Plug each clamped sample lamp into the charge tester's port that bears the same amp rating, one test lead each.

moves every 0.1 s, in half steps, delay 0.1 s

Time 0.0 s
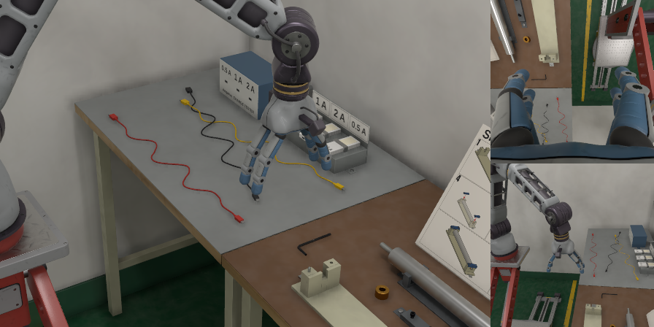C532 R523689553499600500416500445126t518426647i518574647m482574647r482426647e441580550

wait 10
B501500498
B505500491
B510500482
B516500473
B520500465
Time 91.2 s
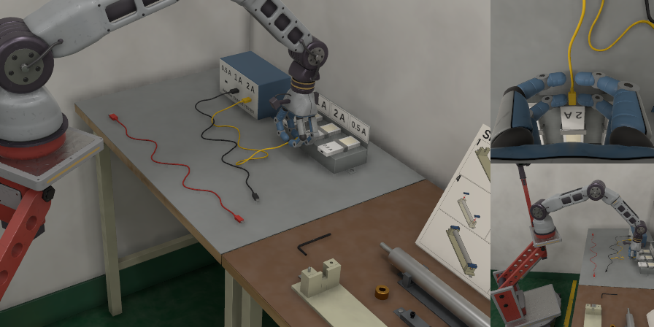C532 R538763705490599494447500585018t518482631i518515630m482517630r482482630e480639677

Rt500498499i500504500m500503500r500497500
Rt500501500
R500494500i500499500m500499500r500501500
R497480498m500499500
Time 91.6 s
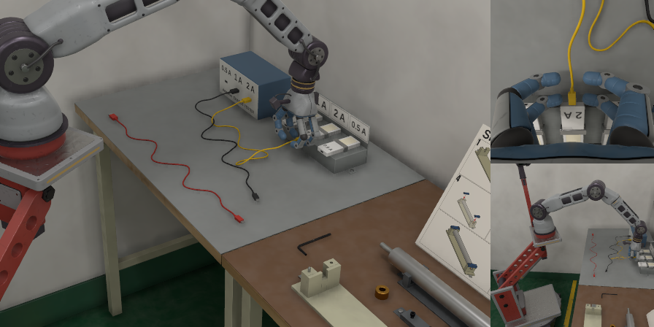C532 R538763705490599494447500585029t518477630i518522630m482523630r482477630e480639677

R490466489500506500500
R480458468500524500500
R469460451501544498500
R466472441501560498500
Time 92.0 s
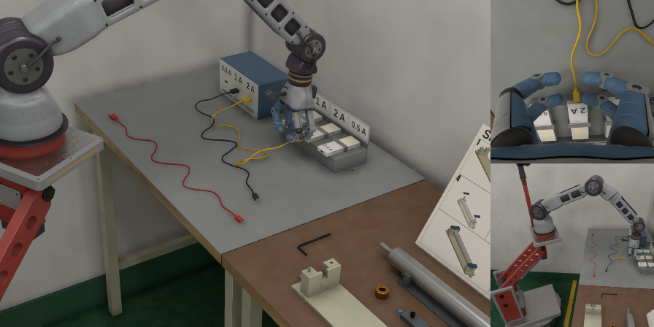C532 R535756700490599495458500591028t518478631i518522630m482522630r482478630e478631675

R466488441501570498500
R469496443501572498500
R470500446501572498500
R471504449499572497500
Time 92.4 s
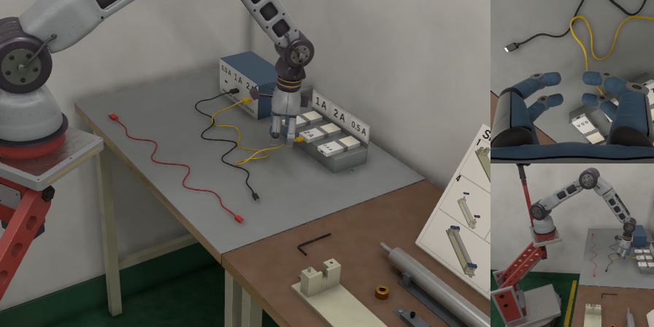C532 R527753688491600501509500600028t518478631i518522630m482522630r482478630e475619666

R471508449499572497500
R471512449499572497500
R471516449498572499500
R471522449498572499500
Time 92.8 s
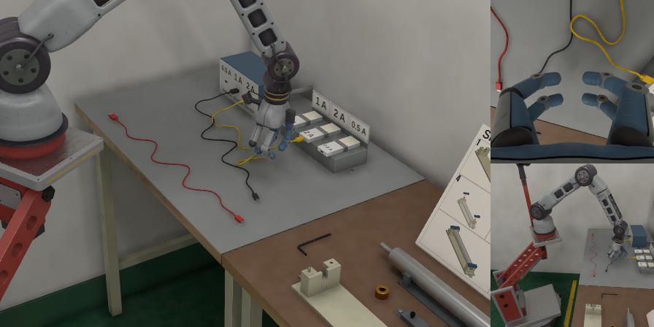C532 R521755677495600504560500580028t518478631i518522630m482522630r482478630e474614659

R471528449498570499500
R471530452498560499500
R476530459498548499500
R482524472498530499500
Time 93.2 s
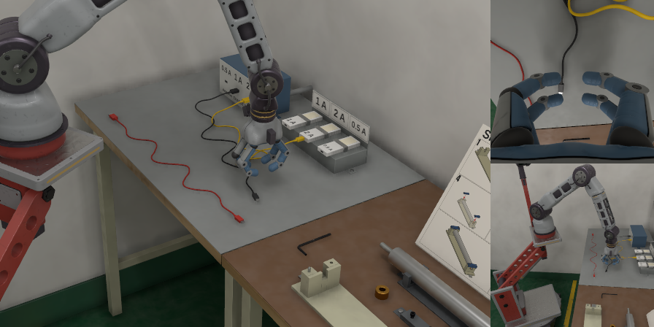C532 R515761666498600505591500542028t518478631i518522630m482522630r482478630e475613654

R490518482498514499500
R493512489
R495508492500502500500
hold
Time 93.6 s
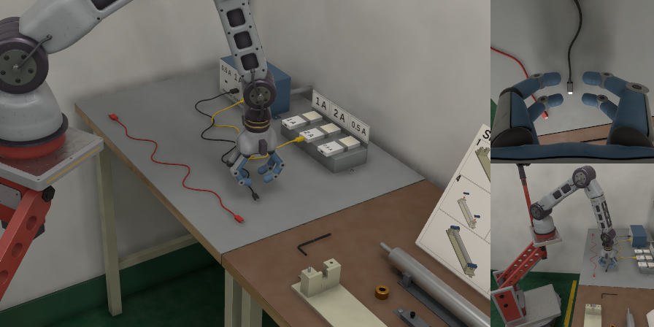C532 R512765662499600504595500532028t518478631i518522630m482522630r482478630e477614652

hold
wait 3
R497516501t500502500i500498500m500498500r500502500
R496534500t500501500i500499500m500499500r500501500
R497542501t500505498i500492497m500492497r500508497
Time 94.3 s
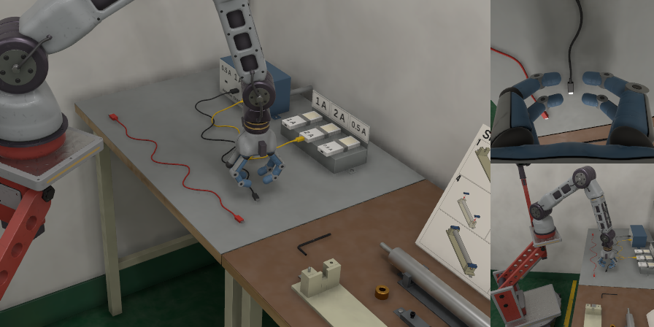C532 R512766662499600505595500532027t518478631i518522630m482522630r482478630e478616652

R497538501499498502500t500501500i500499500m500499500r500501500
R498530499
R500520500t500505498i500492497m500492497r500508497
Rt500500501i500500501m500500501r500501501
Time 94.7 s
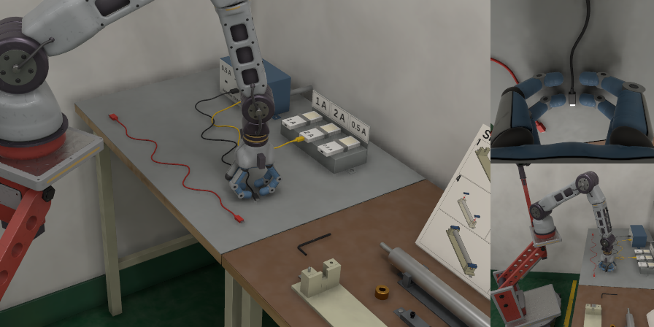C532 R511774662498600504594501533022t518481630i518518630m482519630r482481630e481622653

Rt500501499i500497499m500497499r500503499
Rt500499501i500504502m500504503r500496503
hold
Rt500500501m500504503r500495503
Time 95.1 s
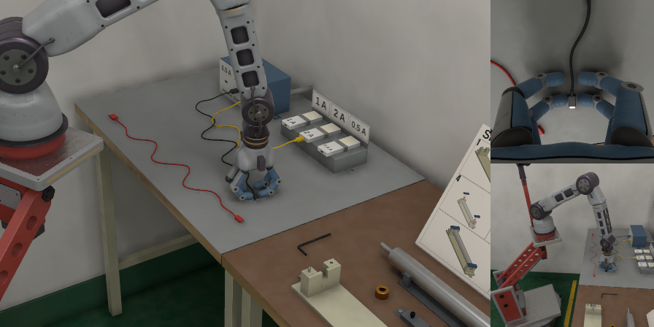C532 R512775662498600504594500533018t518482630i518516630m482515629r482485629e482623653

Rm500505503r500495503
Rt500503500i500499500m500501502r500499502
R499502497t500506500i500495500m500497501r500503501
hold
R499502497t500504500m500496501r500504501
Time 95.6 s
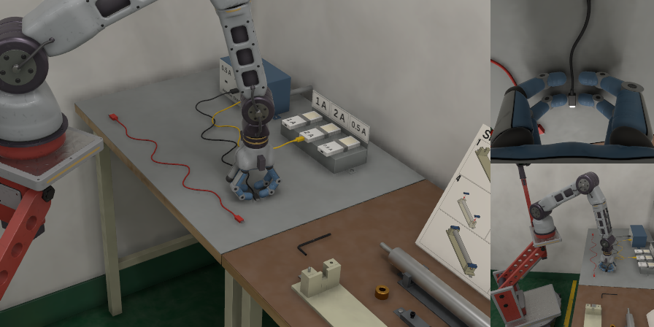C532 R512775662498600504594500533014t518486630i518516630m482515630r482485630e481623653

Rt500503500i500495500m500496501r500504501
Rt500503500i500495500m500496500r500504500
Rt500503500m500501500r500499500
Rt500503500i500495500m500501500r500499500
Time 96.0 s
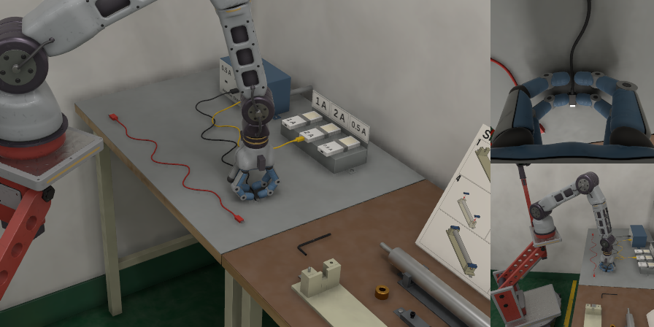C532 R512775662498600504594500533004t518490631i518510630m482513631r482487631e481622653

Rt500504500i500495500
R500502500t500504500i500495500
Rt500504500i500495500
Rt500505500i500494500
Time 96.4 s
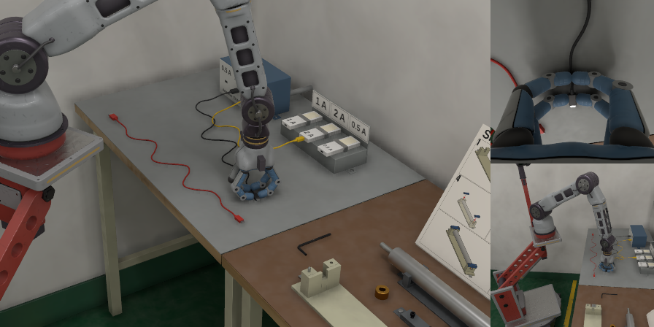C532 R511775662498600504594500533000t518493631i518507631m482513630r482487630e481623653

Rt500504497i500493496m500495498r500505498
Rt500511491i500482487m500483490r500517490
Rt500518484i500473476m500474481r500526481
Rt500520483i500472475m500473480r500527480
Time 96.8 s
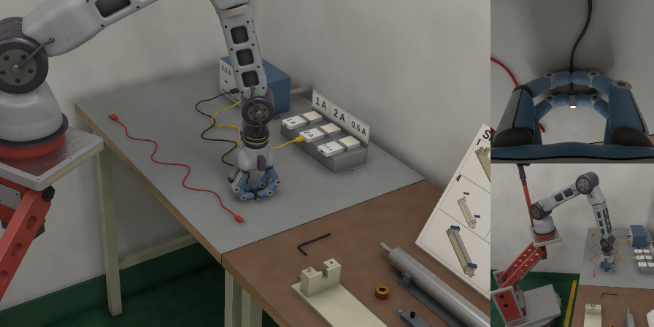C532 R511775662498600504594500533000t518493631i518506631m482511630r482488630e481623652

hold
R500496500
R500488500
R500478500
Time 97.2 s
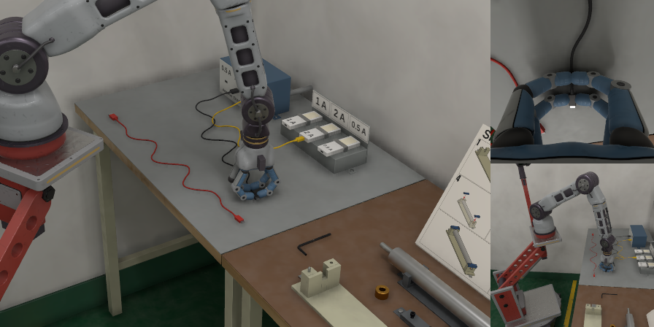C532 R511774662498600504594500533000t518494631i518506631m482511630r482488630e481622652

R500470500
R500468500
R500472500
R500482500
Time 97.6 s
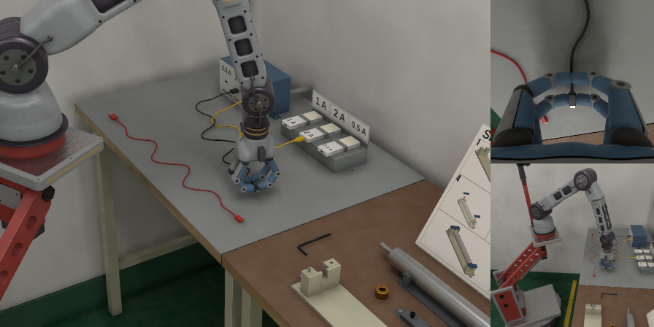C532 R511768661498600504594500533000t518494631i518506631m482511630r482488630e479618652

hold
Ri500472476
hold
R501498503
R500490514500490500500
R503478530500478500500
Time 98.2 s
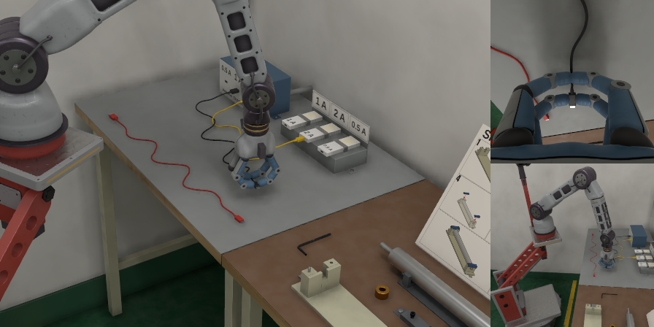C532 R511766662498600504594501533000t518494631i518505631m482511630r482488630e478616652

R505470545500464500500
R506466558502452501500
R504472566502444501500
R505478564502442501500
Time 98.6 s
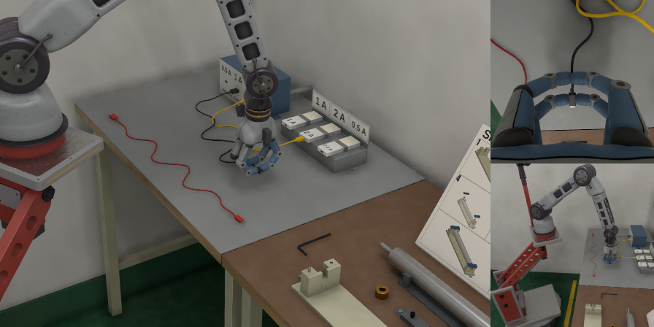C532 R512760671497600504583500556000t519494631i518505631m482511630r482488630e474612657

R506486563502442501500
R507490561502442501500
R504494561501442503500
R503496560501442503500
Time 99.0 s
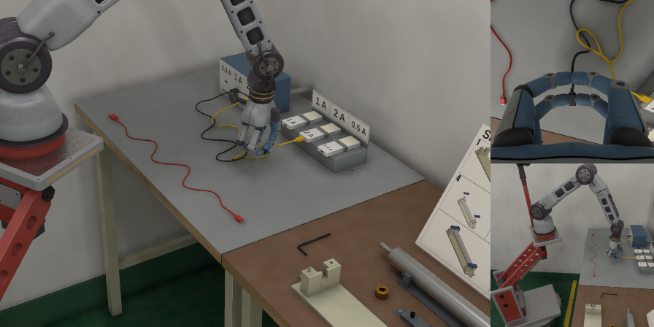C532 R514757685495600503551500586000t519494631i518505631m482511630r482488630e472613665

R505500560501442503500
R505500560501442503500
R506502563501442503500
R508504564501442503500
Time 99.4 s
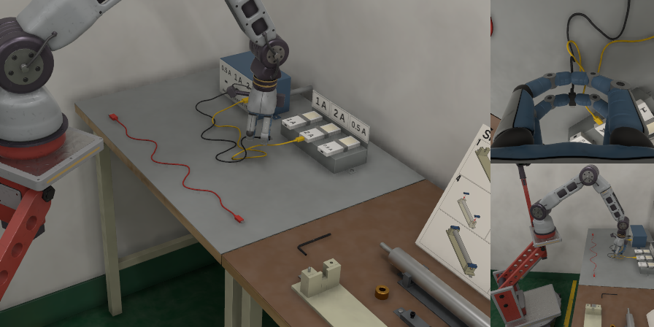C532 R515756698492600500508500600000t519494631i518505631m482511630r482488630e471617673

R513508567500442500500
R516514569500444500500
R524524557499452502500t500520483
R530530540499462502500
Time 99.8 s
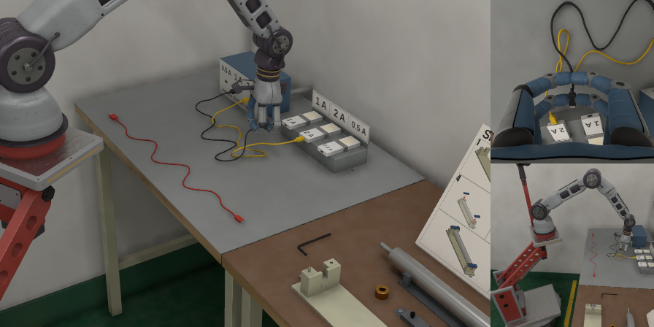C532 R517758713491600496465500594000t519494631i518505631m482511630r482488630e470624682

R527524524500478500500
R521514515501492498500
R515506509
R510502506
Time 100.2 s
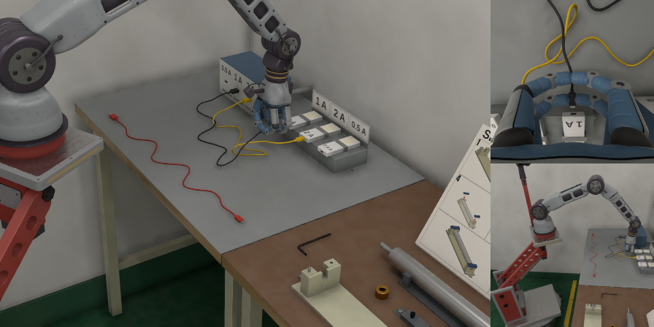C532 R523763719491599494448500585000t519494631i518505631m482511630r482488630e472633686

R506500501
hold
R500500500
hold
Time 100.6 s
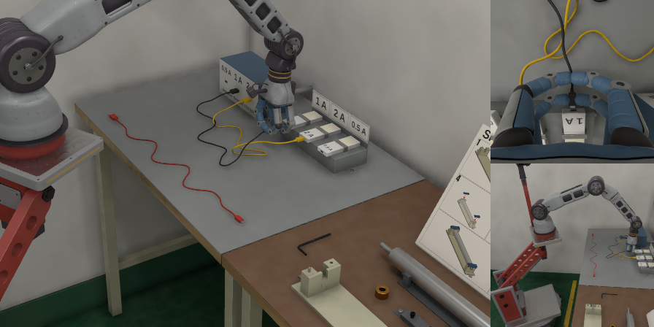C532 R525763720492599494448500585000t519494631i518505631m482511630r482488630e473634687

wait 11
Rr500528479
hold
hold
R503500502m500473479
R506500506
R506500506
R506498506
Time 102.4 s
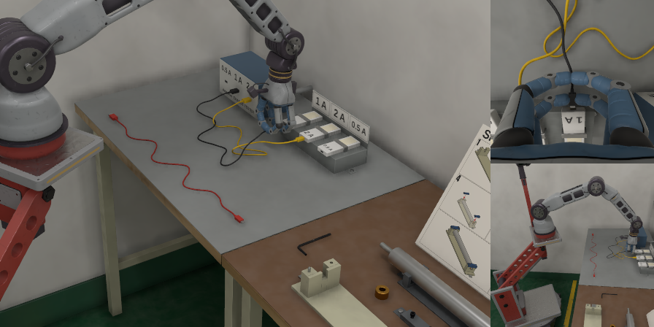C532 R525764720492599494448500585000t519494632i518505631m482511630r482488630e473635687

R509498505
R512500507
R514498508
R515498509
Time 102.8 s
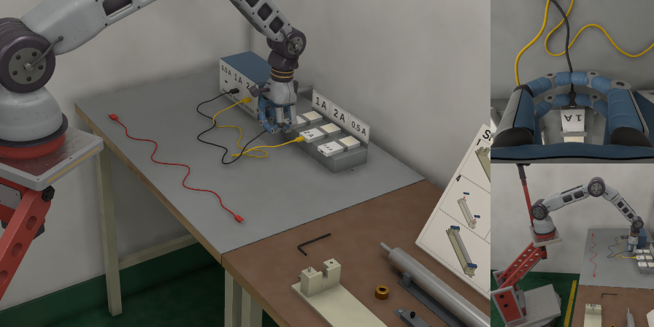C532 R526764721491599494448500585000t519494632i518505631m482511630r482488630e473636687

R515498509
hold
R509498505
hold
hold
